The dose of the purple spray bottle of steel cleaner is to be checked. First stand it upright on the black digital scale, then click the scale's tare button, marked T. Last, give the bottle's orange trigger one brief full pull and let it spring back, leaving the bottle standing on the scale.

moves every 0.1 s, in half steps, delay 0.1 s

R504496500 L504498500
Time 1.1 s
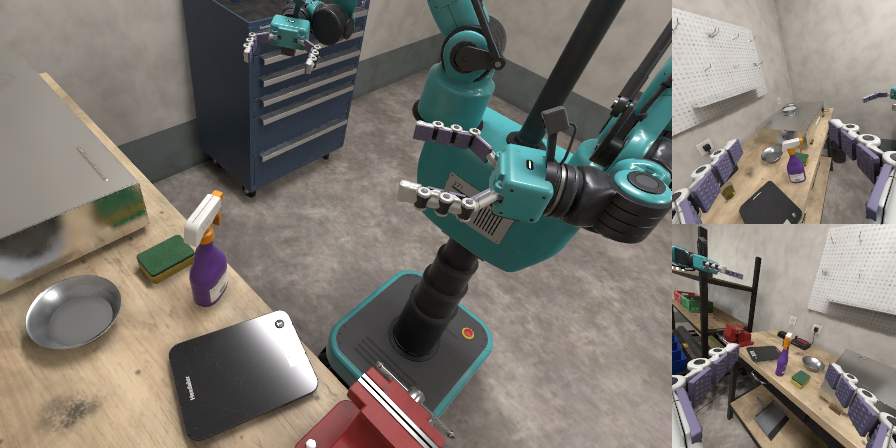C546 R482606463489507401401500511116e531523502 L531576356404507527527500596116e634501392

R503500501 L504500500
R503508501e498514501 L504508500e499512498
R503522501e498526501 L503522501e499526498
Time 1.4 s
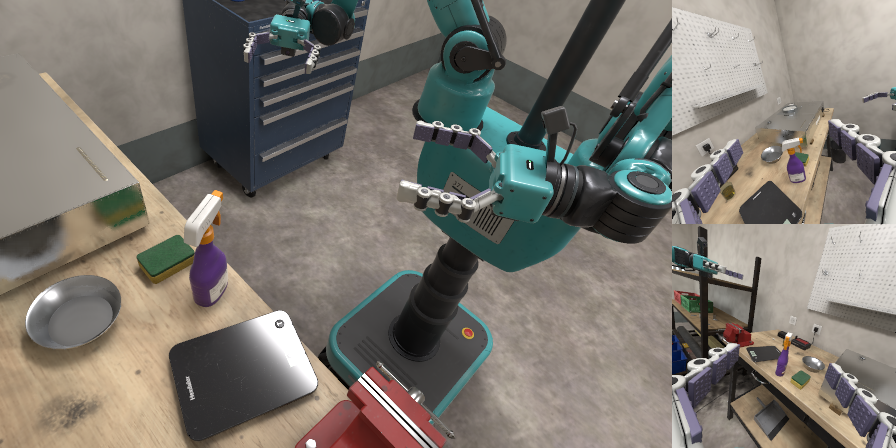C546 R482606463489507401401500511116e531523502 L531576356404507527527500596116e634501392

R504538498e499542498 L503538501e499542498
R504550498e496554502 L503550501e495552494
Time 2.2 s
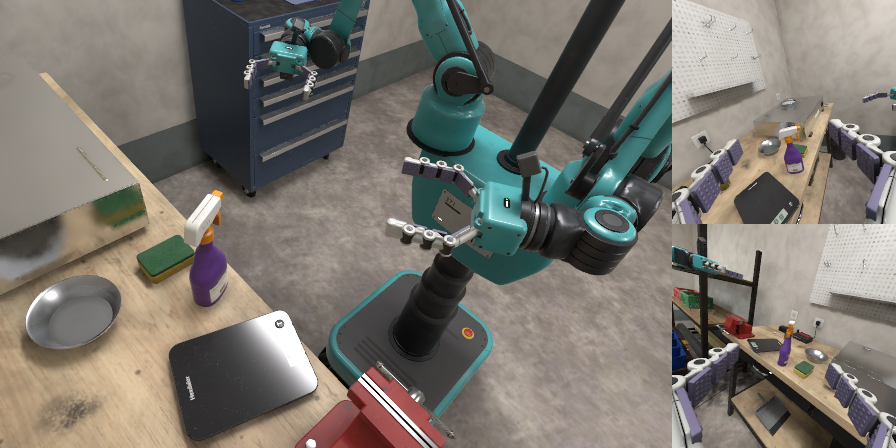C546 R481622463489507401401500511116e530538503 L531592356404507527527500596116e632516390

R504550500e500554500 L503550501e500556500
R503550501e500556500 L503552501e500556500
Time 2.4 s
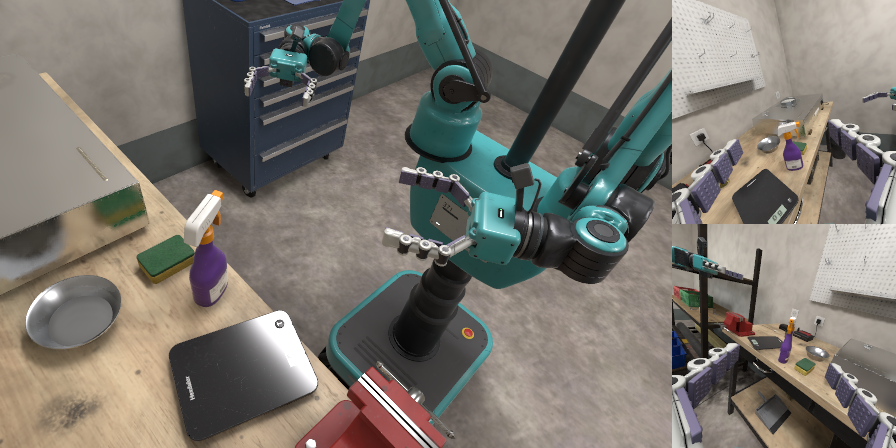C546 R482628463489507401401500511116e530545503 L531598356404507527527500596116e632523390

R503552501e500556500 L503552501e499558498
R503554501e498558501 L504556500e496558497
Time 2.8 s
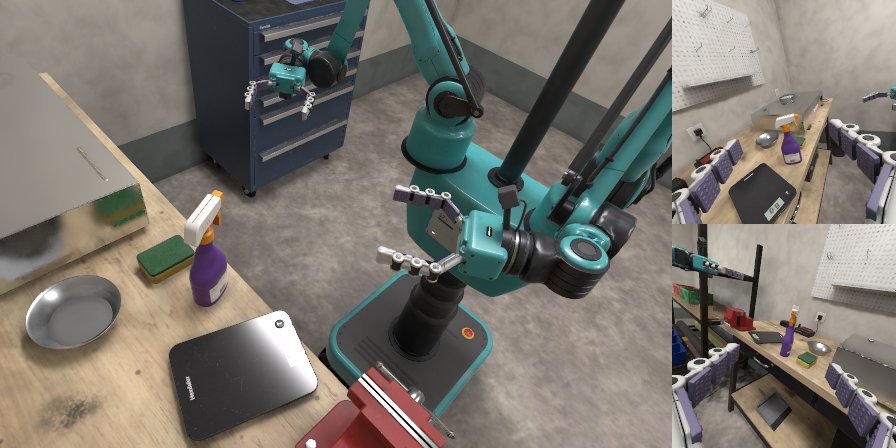C546 R482635463489507401401500511116e530552503 L531606356404507527527500596116e633530391

R504552498e499556498 L503552501e499556498
R504552500e500556500 L503552501e499556498
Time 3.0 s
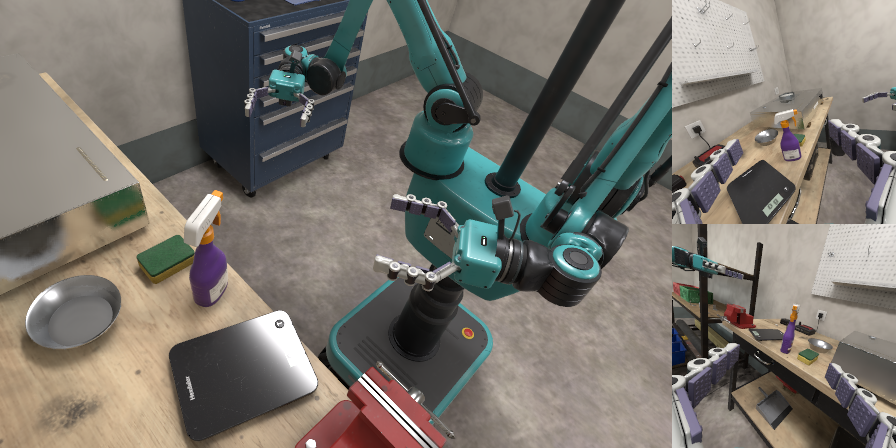C546 R481641463489507401401500511116e530559503 L531611356404507527527500596116e633536391

R504548500e502554499 L503550501e501556502
R503540501e509548495 L504540498e507554510
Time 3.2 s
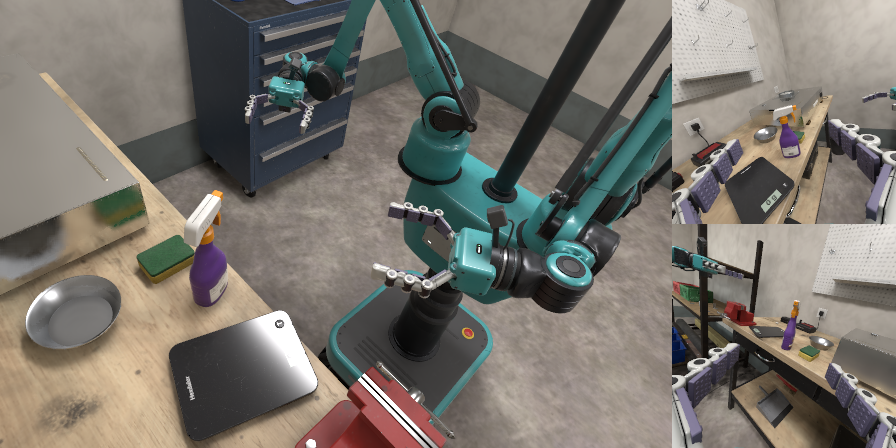C546 R482645463489507401401500511116e530561503 L531615356404507527527500596116e632539391

R503528501e508536494 L504528500e507542510
L504514500e505524506
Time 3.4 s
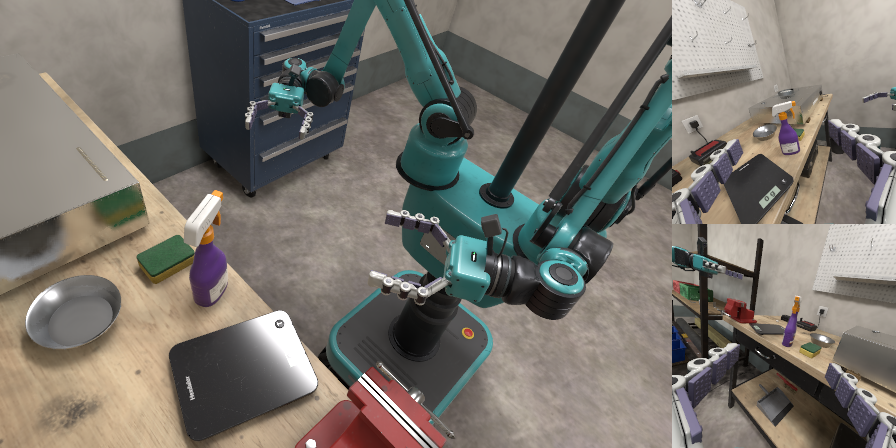C546 R482649463489507401401500511116e530565503 L531619356404507527527500596116e633543391

hold
hold
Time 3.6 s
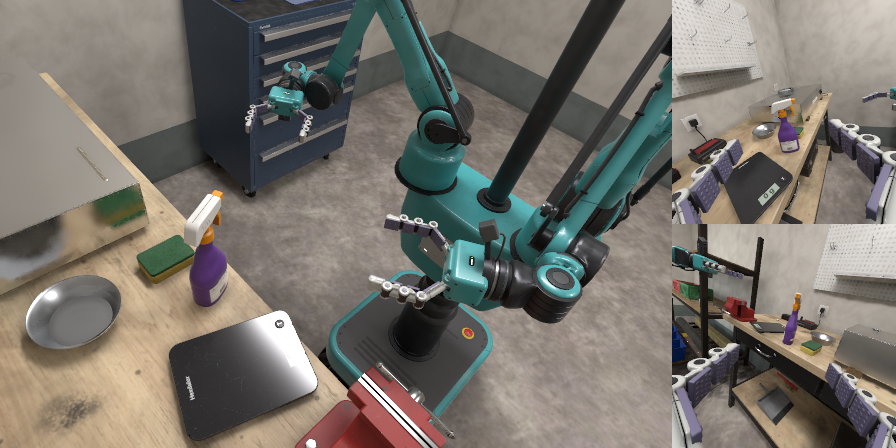C546 R482650463489507401401500511116e531567502 L531620356404507527527500596116e634546393

R503498496500500500460 L501500497500500500464
R499490480504502500460 L488506486497498495500
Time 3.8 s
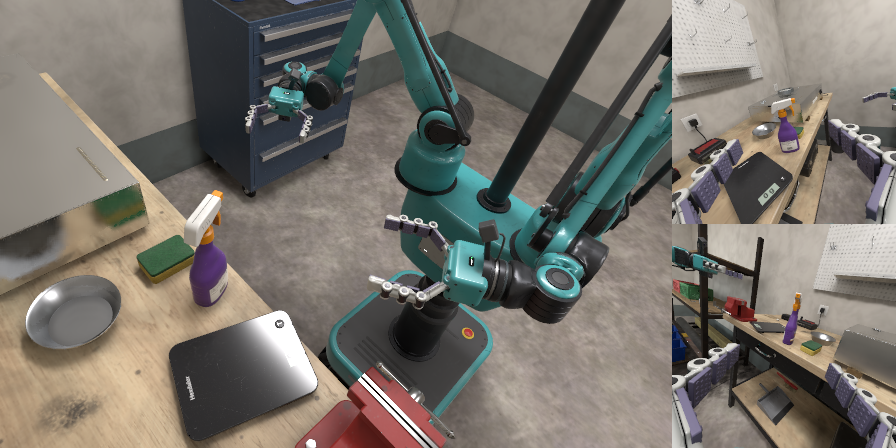C546 R482650463489507401401500511116e531567502 L531621356404507527527500596116e634546392

R494480458509502500460 L471512470493494488500
R487466428517504498463 L446524449489490479500
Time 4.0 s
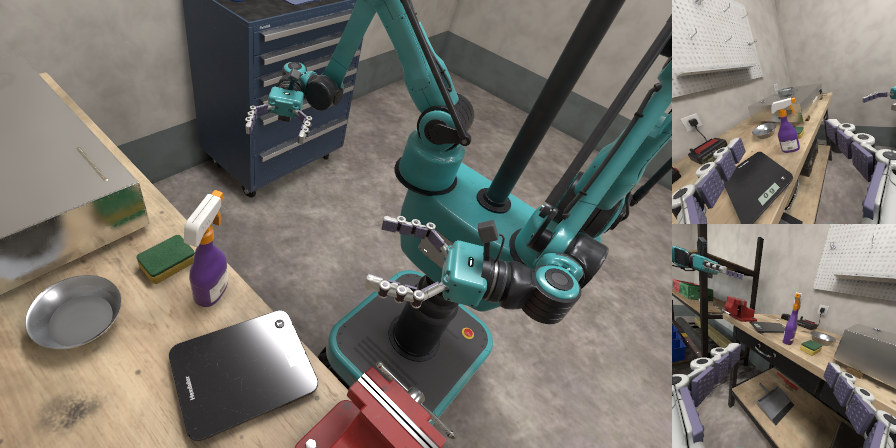C546 R481650463489507401401500512107e531567502 L530621355404508527527500596103e634546392

R482454406521506498500 L431532432484486474500
R480448389525510496500 L416538422483484468500
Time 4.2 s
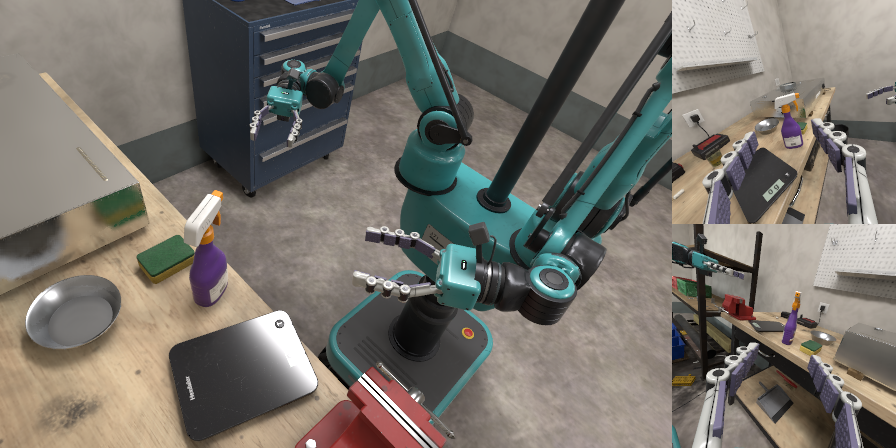C546 R480648458488511401401500512076e534563497 L527623352404513524525501597080e633546392

R479444382527510495500 L411540416482482466500
R479442378527510495500 L412538418483482464500
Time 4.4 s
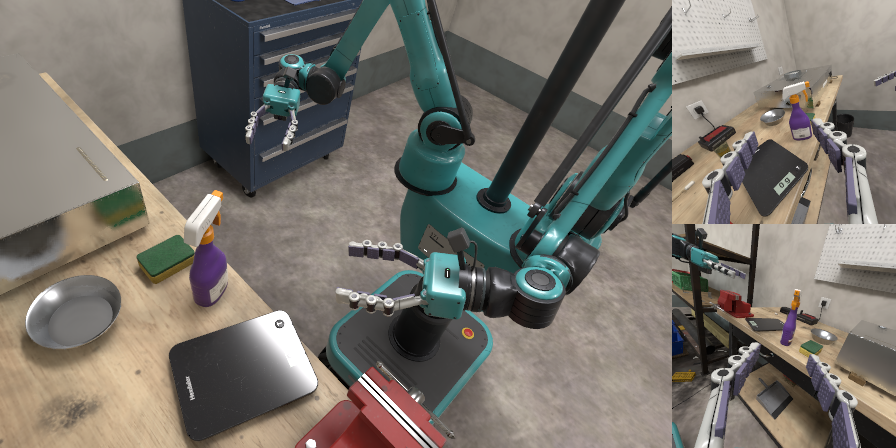C546 R479645449486518403401500514070e540557490 L520626346404522520521504598080e631547390

R477440379527510495500 L418536421484484465500
R476440377528510497500 L433528436488488473500
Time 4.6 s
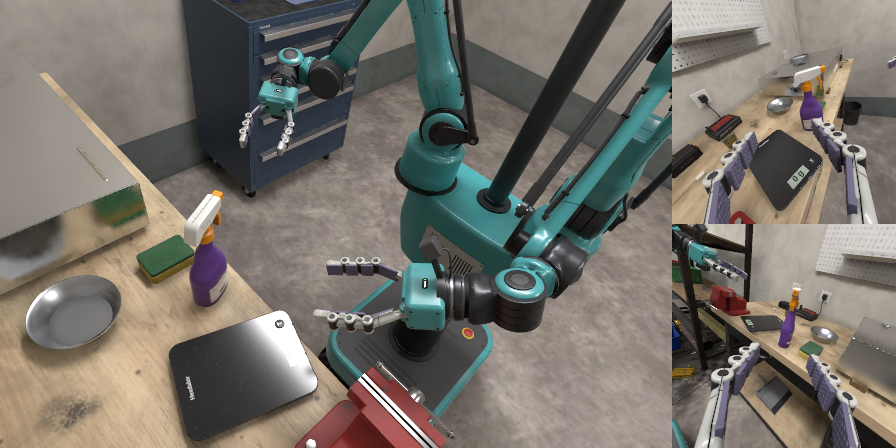C546 R477640439485526405401501516070e548552482 L513630339406532514517506598080e627548388

R476440377527512495500 L449520450491490478500
R478440376527512495500 L471510470
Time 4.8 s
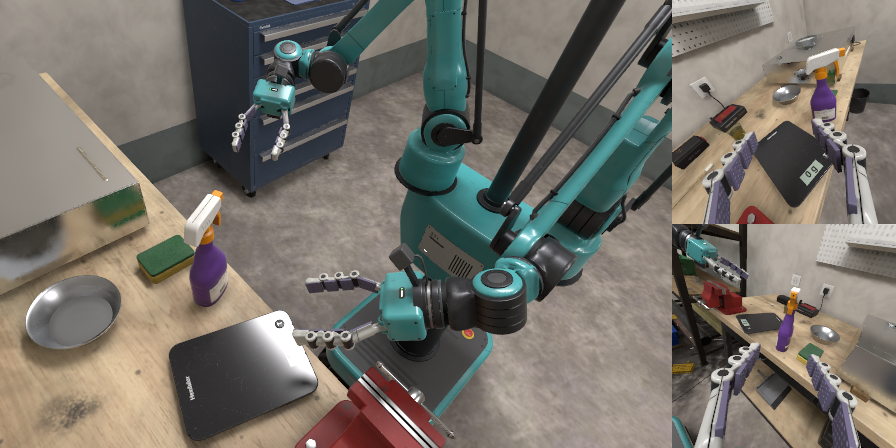C546 R475636429483534407402501518070e558548476 L506632333409541510514508599080e624549386

R478440376525512496500
R479440378525510496500
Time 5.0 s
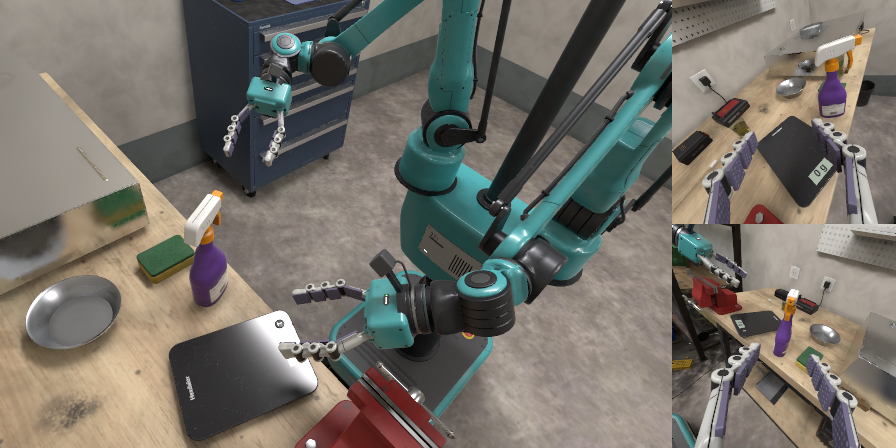C546 R473632419481541411402501521070e566545472 L503634329411546507513509599080e622550385

R477440379525510496500
R477442383524510494500 L503498501
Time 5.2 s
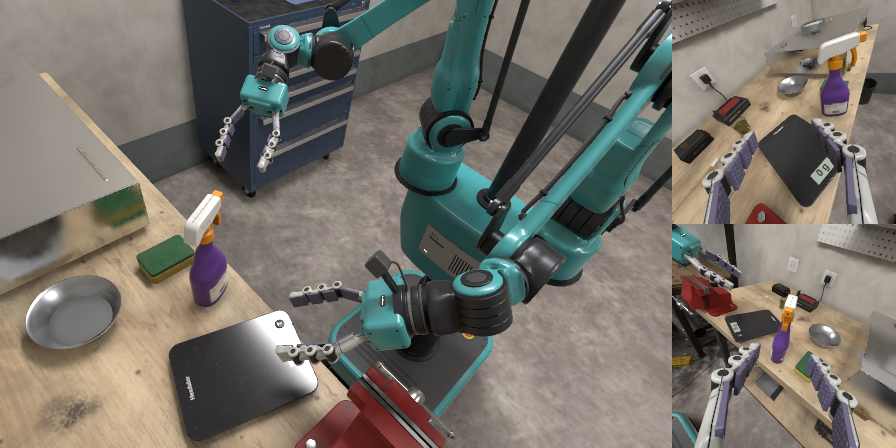C546 R471627409479548415403500524070e573544471 L502634329412547506512510599080e622550385

R478444389521510493500
R484452409518508495500
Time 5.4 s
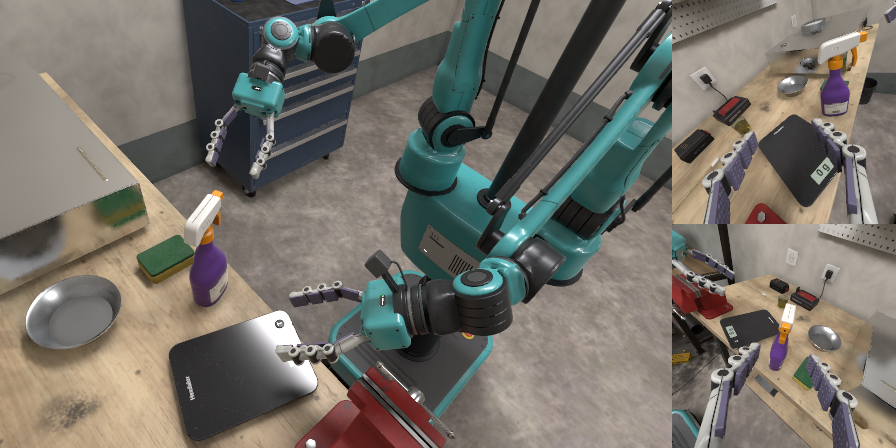C546 R469623400478555419404500526070e576544470 L502634329412547506512510599080e622550385

R489462431514506497500
R494476458
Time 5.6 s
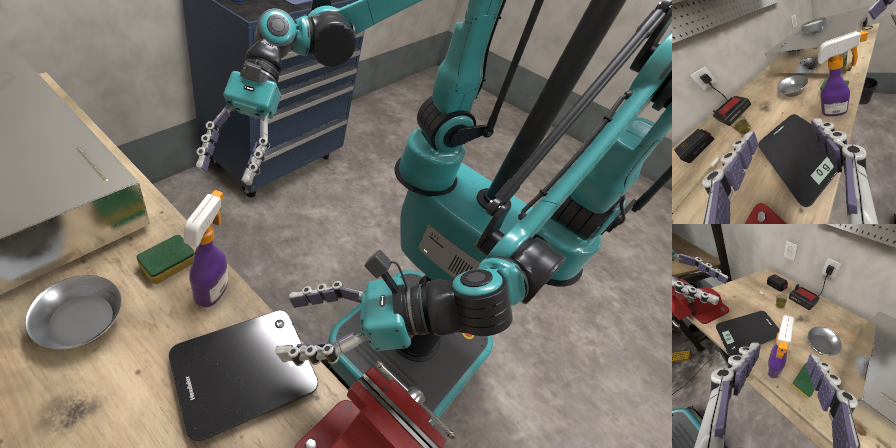C546 R467619391477560423404500529070e576544469 L502634329412547506512510599080e622550385

hold
hold
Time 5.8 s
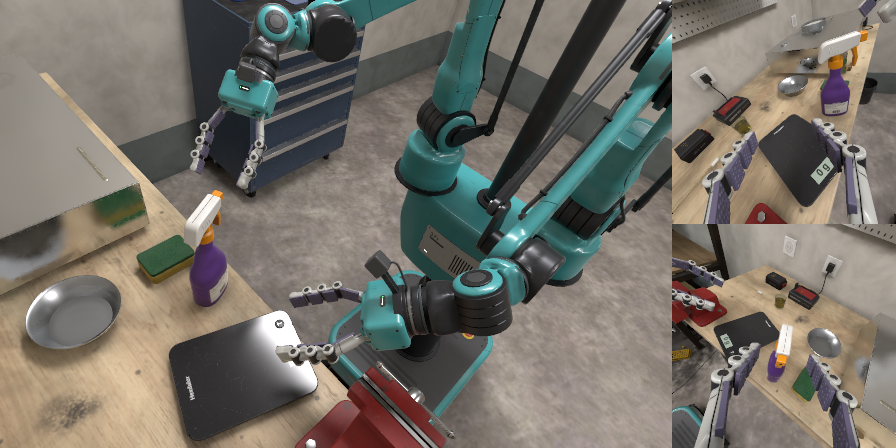C546 R466617387477563426405500530070e576544469 L502634329412547506512510599080e622550385

hold
hold
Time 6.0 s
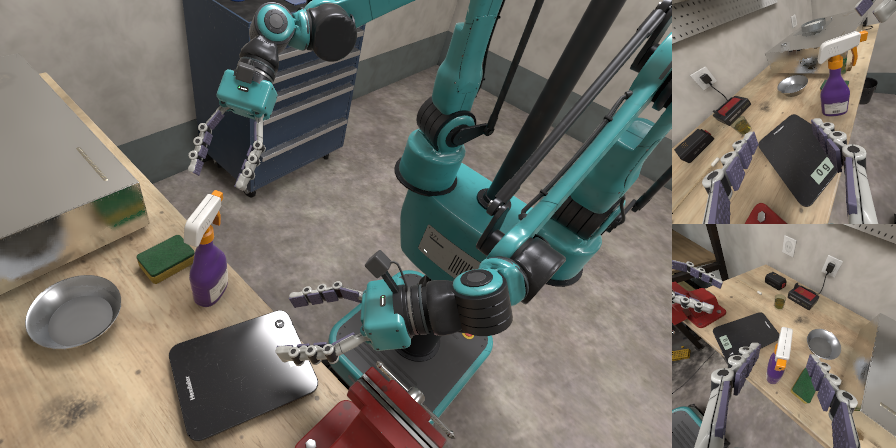C546 R466616386476563426405499530070e576544469 L502634329412547506512510599080e622550385

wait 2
R504494503 L503494501
hold
L505494502
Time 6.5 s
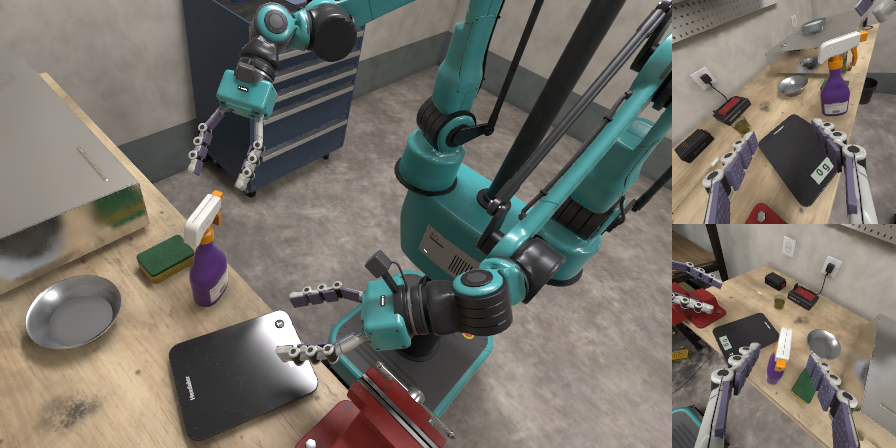C546 R466616386476563426405499530070e576544469 L502634329412547506512510599080e622550385

hold
hold
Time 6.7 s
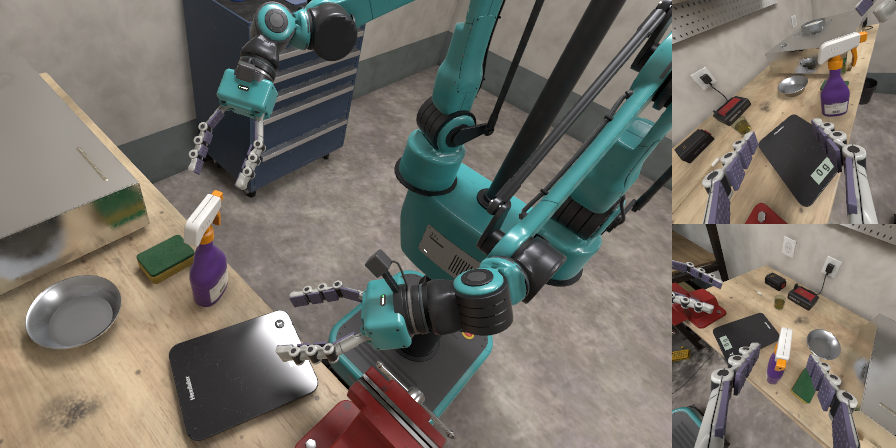C546 R466616386476563426405499530070e576544469 L502634329412547506512510599080e622550385

hold
R498508488
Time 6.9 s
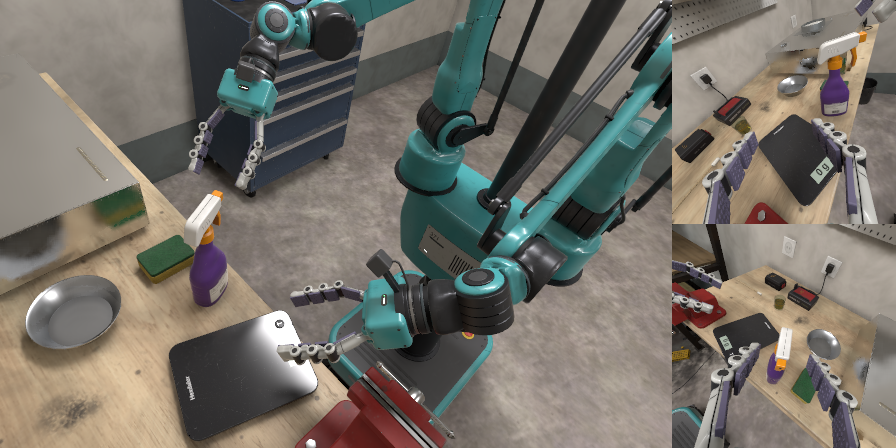C546 R466616386476563426405499530070e576544469 L503634329412547506512510599080e622550386

R492520472
R487536455499502498500
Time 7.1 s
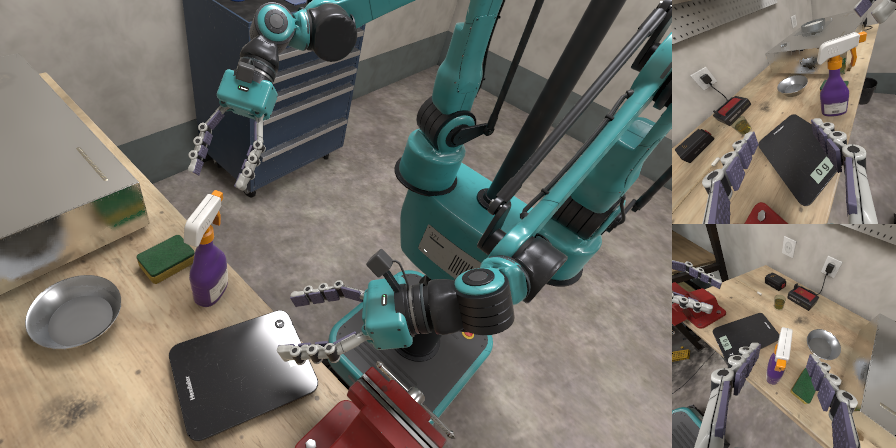C546 R466617385476563426405499530070e576544469 L503634329412546506512510599080e622550386

R483544446
R484546443
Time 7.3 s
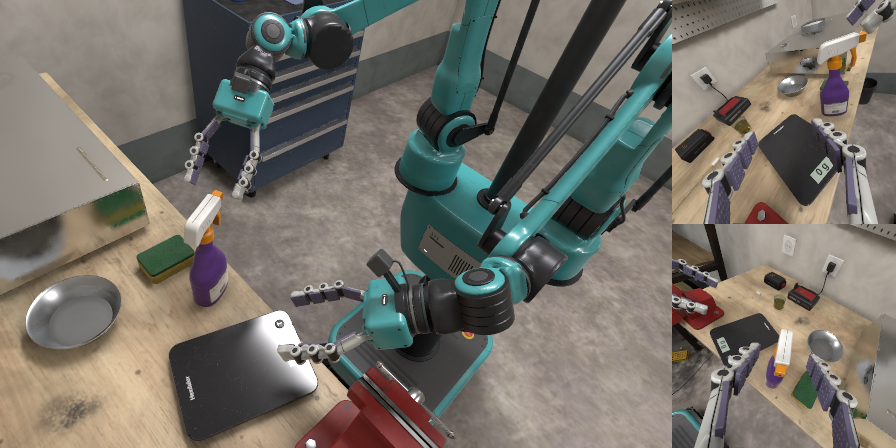C546 R465620381476563426405500530070e573544467 L503634329412547506512510599080e622550386

R484542448
R487536455
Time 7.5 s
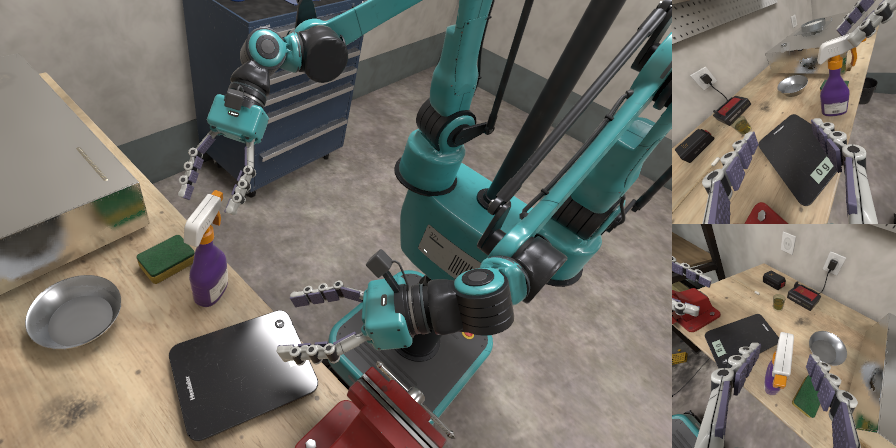C546 R463624377476563426405500531070e569545465 L503634329412547506512510599080e622550386

R490528464
R495518478
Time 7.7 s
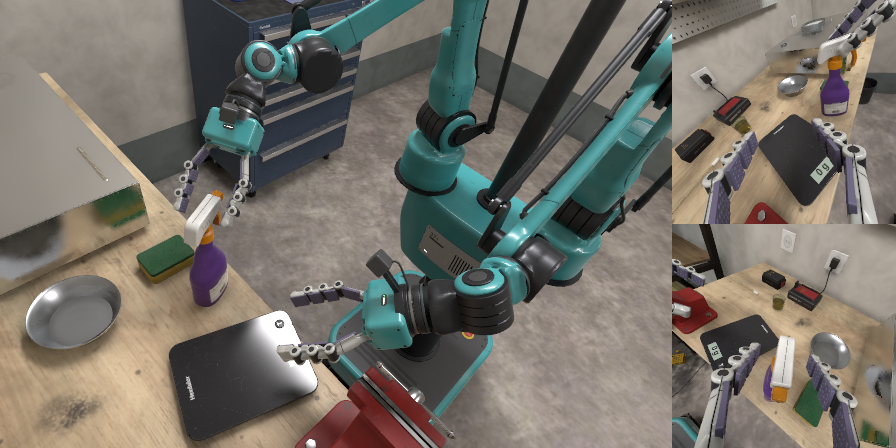C546 R462627373476563426405501531070e565546463 L503634329412547506512510599080e622550386

R499508489
hold
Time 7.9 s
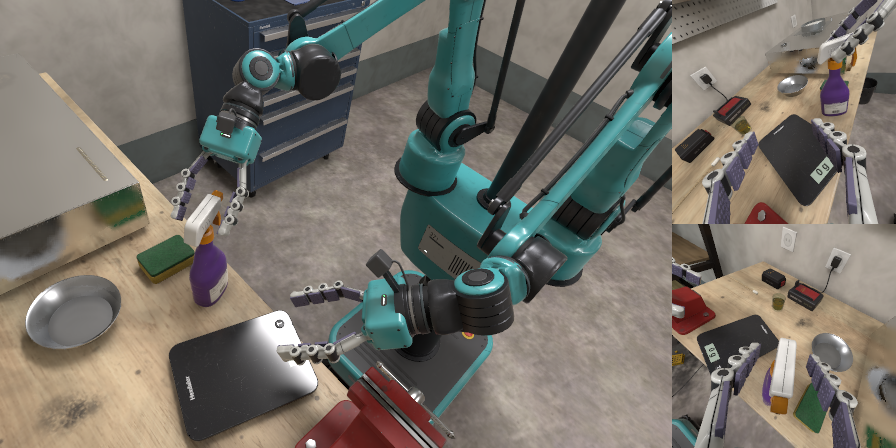C546 R461629371476563426405500531070e563547461 L503634329412547506512510599080e622550386

hold
hold
R503496501500500500460
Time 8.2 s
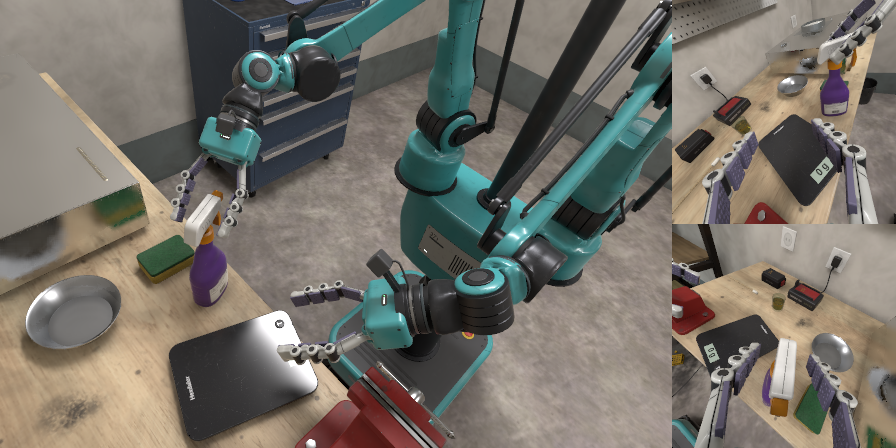C546 R461629371476563426405500531070e562547461 L503634329412547506512510599080e622550386

R503496501500500500460
R503496501500500500460
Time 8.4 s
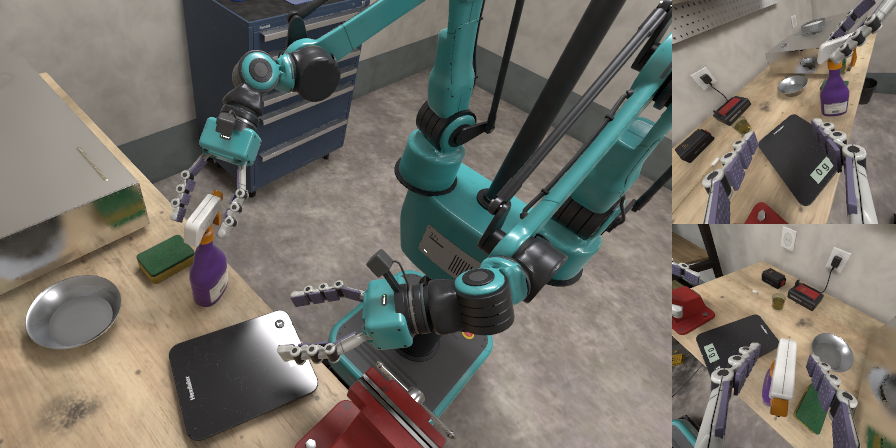C546 R461629371476563426405500531069e562547461 L503634329412547506512510599080e622550386

R503496501500500500460
R503496501500500500471
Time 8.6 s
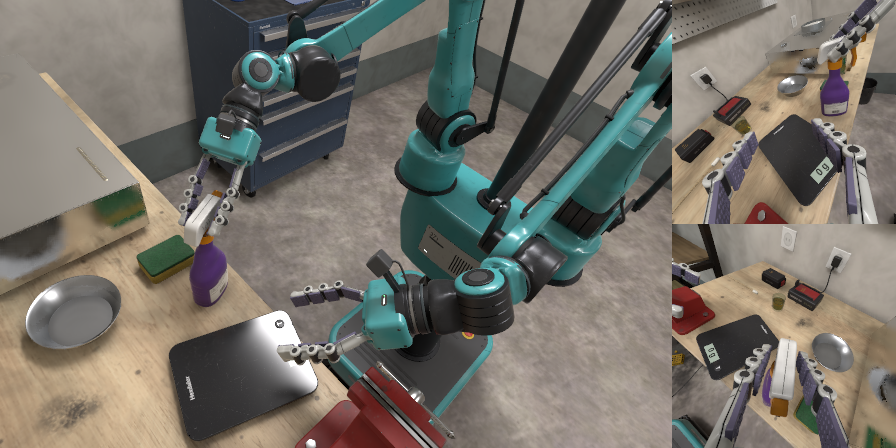C546 R461629371476563426405500531030e562547461 L503634329412547506512510599080e622550386

hold
R503484501
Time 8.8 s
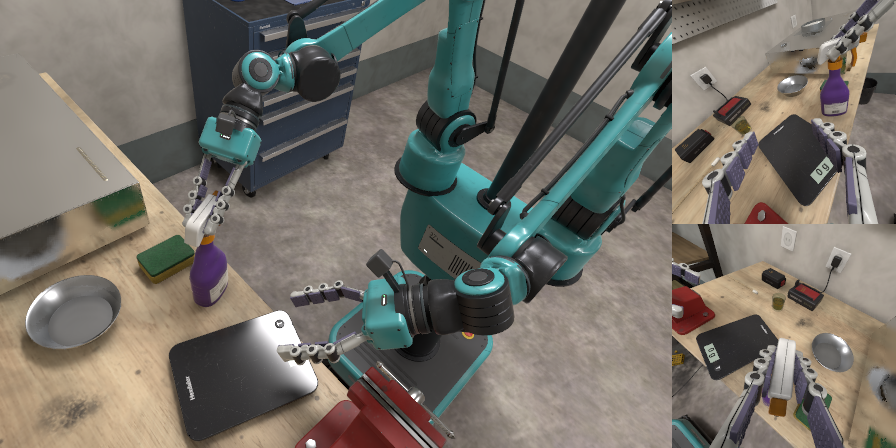C546 R461629371476563426405500531024e562547461 L503634329412547506512510599080e622550386

R503462501
R509436486501498502500
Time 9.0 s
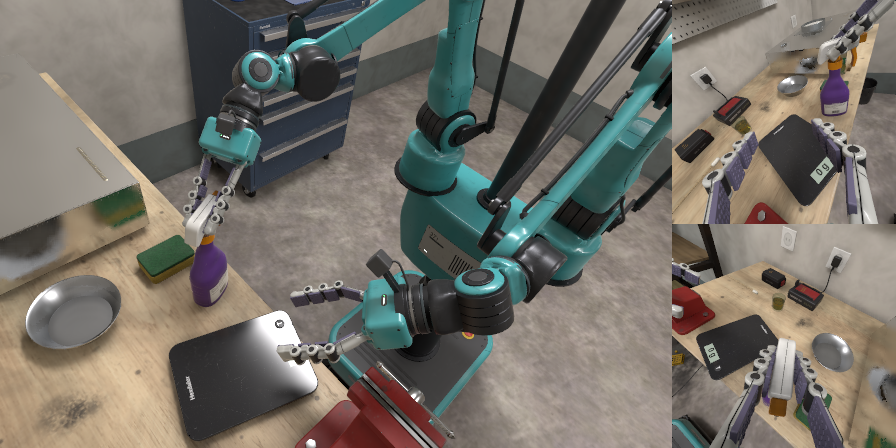C546 R461629371476563426405500531023e562547461 L503634329412547506512510599080e622550386

R519418463501496502500 L503496501
R533424433498492501500
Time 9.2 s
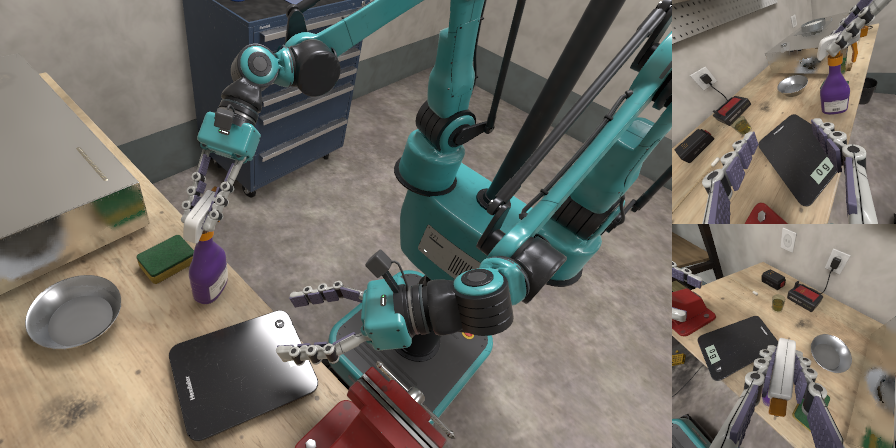C546 R461626370477563426405500531023e564546462 L502634329412547506512510599080e622550386

R544450403498488501500
R550478381498484501500
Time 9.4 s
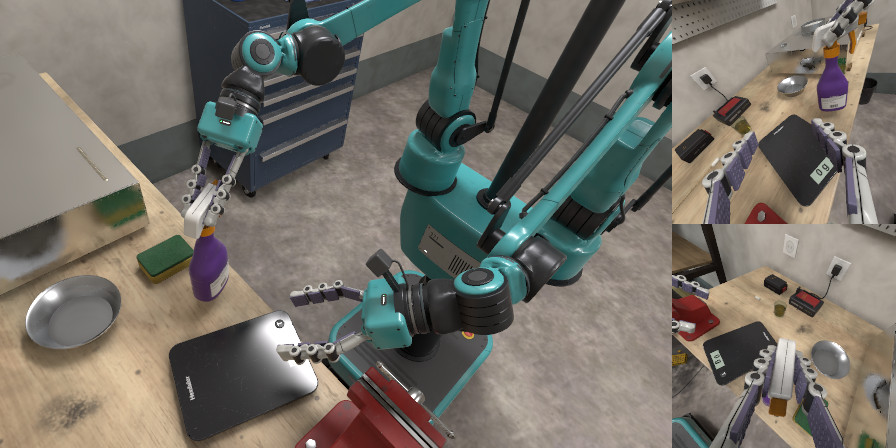C546 R463619366478564426404500529023e566546462 L503634329412546506512510599080e622550386

R556498369498482501500
R557504371498482501500 L503496501
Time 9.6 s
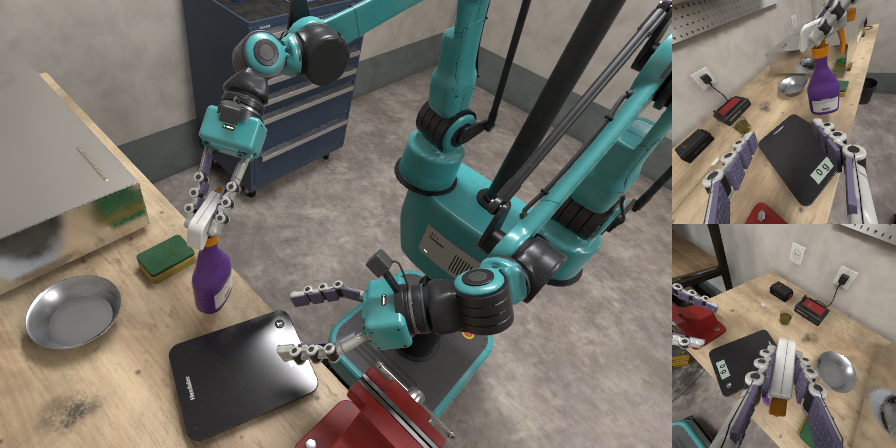C546 R467617357480564425403500525023e565546460 L503634329412547506512510599080e622550386

R557506375498482501500
R550504393500484500500
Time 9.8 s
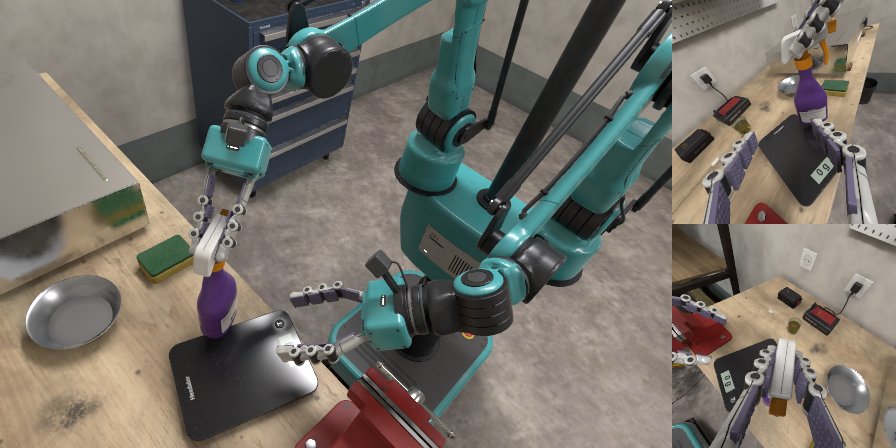C546 R472618346484563424402500520023e563547456 L502634329412547506512510599080e622550386

R540504413500488500500
R527500443500492500500
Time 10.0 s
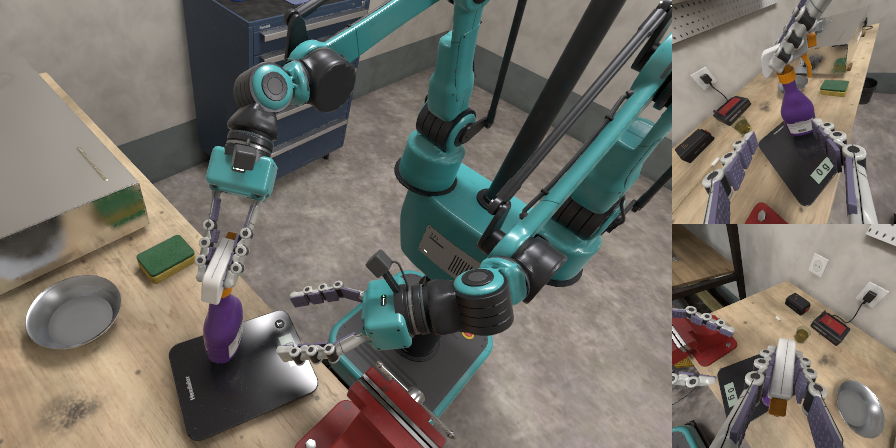C546 R476619336488563423401500516023e561549452 L503634329412547506512510599080e622550386

R516498469
hold
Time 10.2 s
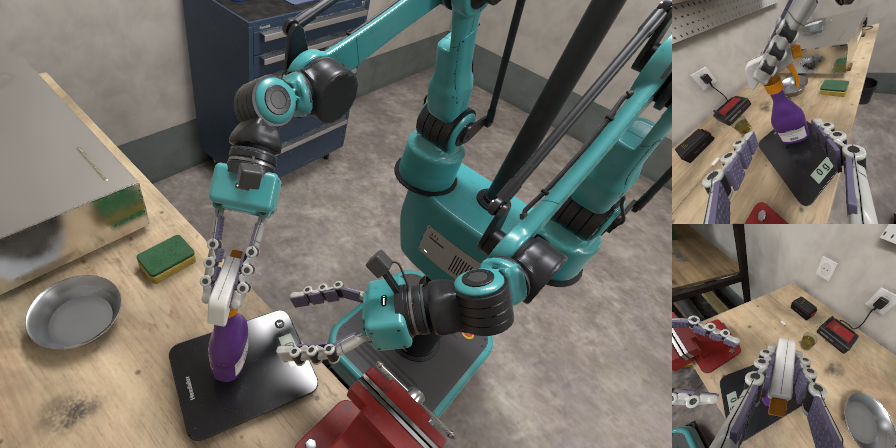C546 R479619330490563423401500513023e560550449 L503634329412547506512510599080e622550386

hold
R502494504
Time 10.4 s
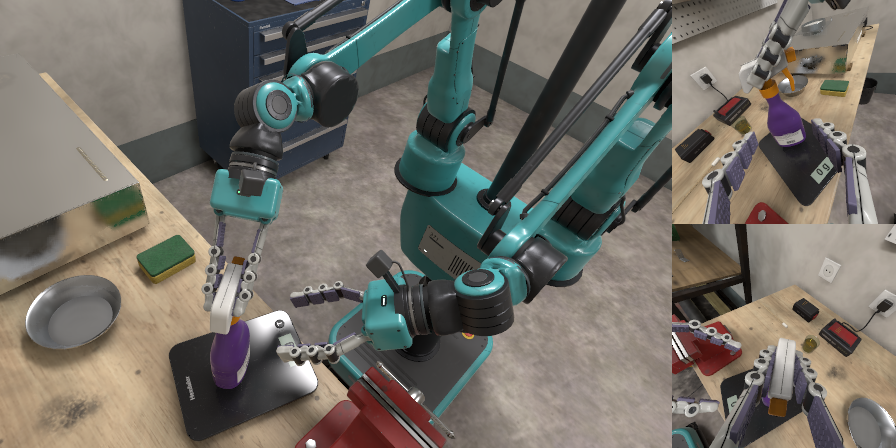C546 R479619329490563423401500512023e559550449 L503634329412547506512510599080e622550386

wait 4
R502492504
hold
hold
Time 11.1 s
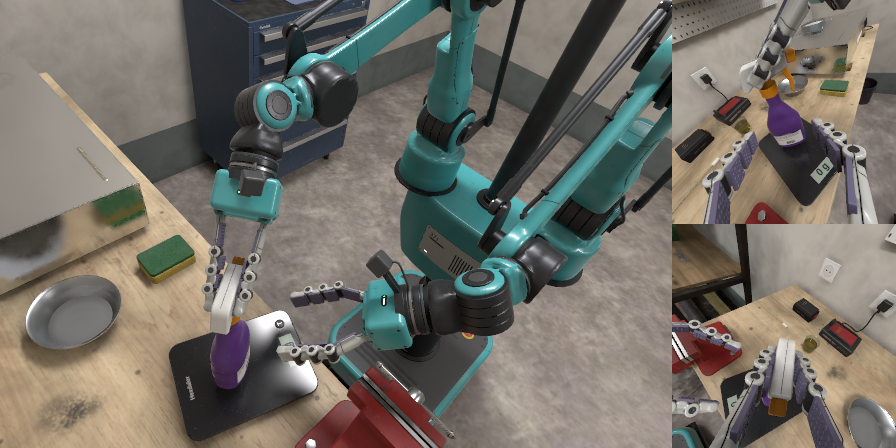C546 R479619329490563423401500512023e559550449 L503634329412546506512510599080e622550386

R502506504
R502518504
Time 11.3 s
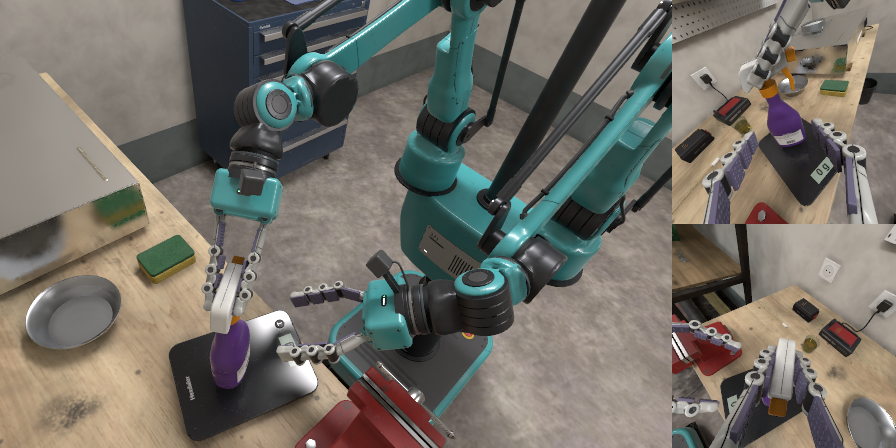C546 R479619329490563423401500512023e559550449 L503634329412546506512510599080e622550386

R502526504
R501526502
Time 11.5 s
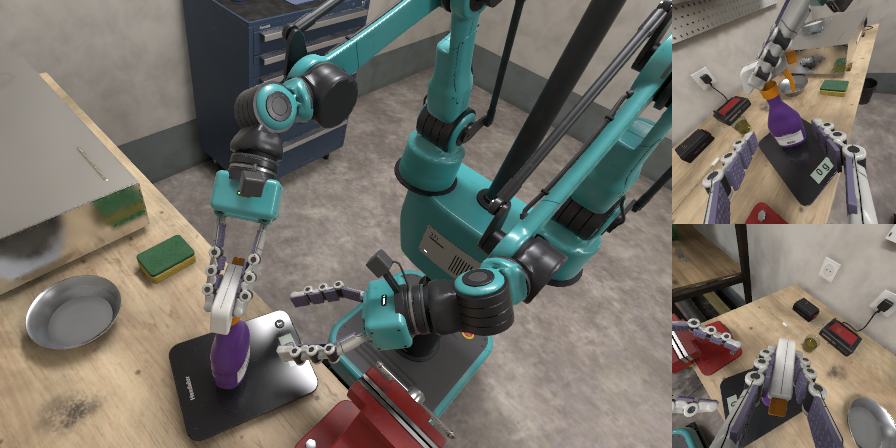C546 R479621329490563423401500512023e559550448 L503634329412546506512510599080e622550386

R504518503
R504506503
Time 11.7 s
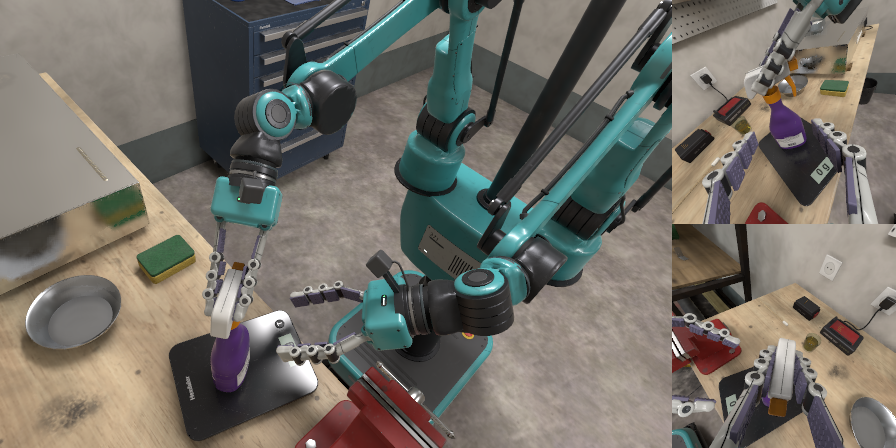C546 R479623329490563423401500512023e558551448 L503634329412547506512510599080e622550386

hold
hold
